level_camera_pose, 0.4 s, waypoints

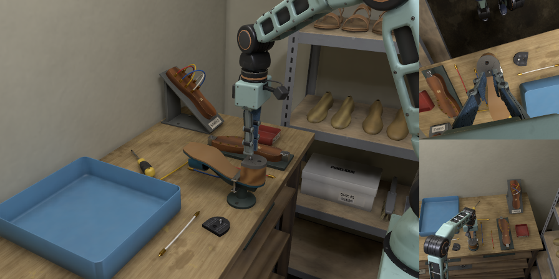R 109 474 905, 1 100 0, -47 0 -88, 18. Base. Camera 657, 0 45 89, 100 0 0
R527619476501600500453500412018 B500500500

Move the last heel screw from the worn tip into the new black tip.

R527624476501600500453501412018
